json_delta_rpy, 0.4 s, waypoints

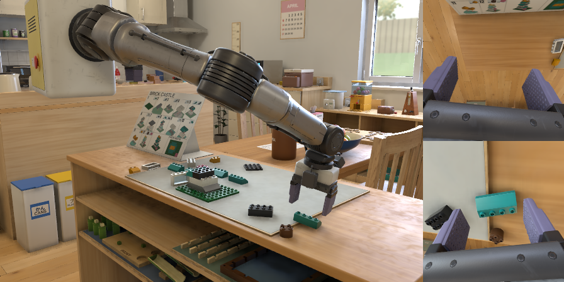R 461 -504 57, -4 15 -99, 39 -91 -15, 78. L 372 525 334, 0 0 -100, 0 -100 0, 94. Base. Camera -235 -1213 413, 49 85 -20, 87 -50 -1

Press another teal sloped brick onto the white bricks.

{"right": {"position": {"x": 0.6, "y": -2.4, "z": -5.2}, "rotation": {"roll": -0.2, "pitch": -0.2, "yaw": 0.2}}, "left": {"position": {"x": -0.1, "y": 0.3, "z": 0.0}}, "base": {"forward": -0.3, "left": 0.5, "turn_left": 0.0}}
